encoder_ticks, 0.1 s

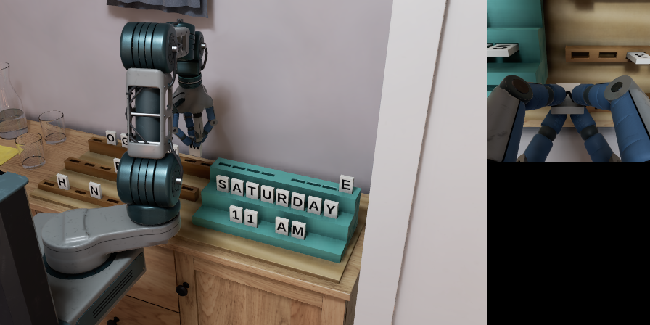R joints 51 -66 8 107 1 63 -31, 509 -37 198, 3 0 -100, 70 71 2, 15, tips 0 -18 156, 18 0 157, 0 16 157, -17 0 156. Torso joints 583. Base. Camera -654 -722 917, 78 36 -51, 42 -91 -1
2627,1296,2144,3261,2054,2769,1697,15,0,-18,156,18,0,157,0,16,157,-17,0,156,583,0,0,2048

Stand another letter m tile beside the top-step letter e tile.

2706,1297,2158,3225,2057,2786,1614,0,0,-12,154,7,0,151,1,5,151,-7,0,152,582,0,0,2048
